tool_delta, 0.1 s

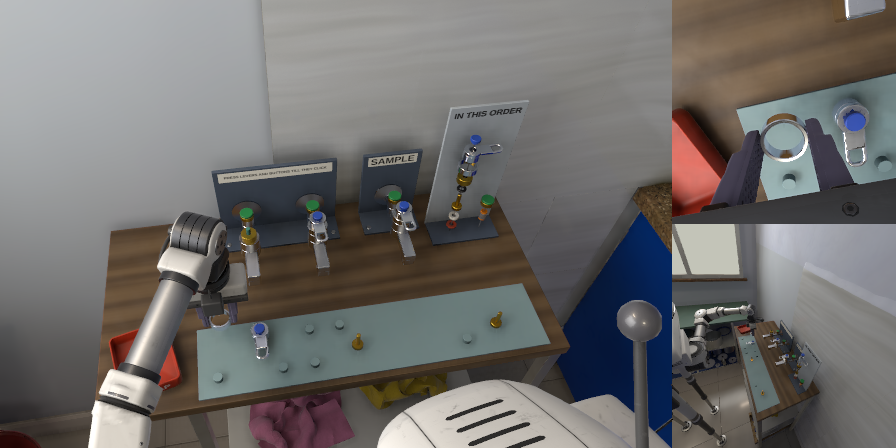R -179 859 509, 0 100 1, 98 0 18, 37. Base. Camera 924, 2 76 64, 100 -3 0

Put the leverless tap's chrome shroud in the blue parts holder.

R487495529500500500464
